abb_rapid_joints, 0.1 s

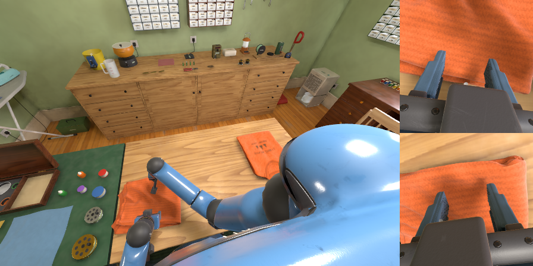R joints -27 12 92 -4 -91 48, 507 -8 84, 23 4 -97, -34 -93 -12, 57. L joints -32 -24 125 -9 -75 11, 346 87 82, 45 -10 -89, -35 -93 -7, 58. Torso joints 737. Base. Head -29 49. Camera 90 -35 866, 58 -32 -75, -48 -88 0
T_ROB_R: MoveAbsJ [-27.4,12.1,91.7,-4.0,-91.1,47.8], vmax, fine, tool0;
T_ROB_R: g_MoveTo 57.1;
T_ROB_L: MoveAbsJ [-32.1,-24.4,124.5,-9.2,-74.8,11.0], vmax, fine, tool0;
T_ROB_L: g_MoveTo 57.9;
Set_torso [737.4];
Set_base [0.0,0.0,0.0];
Set_head [-28.7,48.6];

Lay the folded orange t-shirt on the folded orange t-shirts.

T_ROB_R: MoveAbsJ [-27.8,13.5,89.7,-4.7,-90.6,48.4], vmax, fine, tool0;
T_ROB_R: g_MoveTo 60.2;
T_ROB_L: MoveAbsJ [-39.3,-24.5,124.3,-13.7,-75.5,18.0], vmax, fine, tool0;
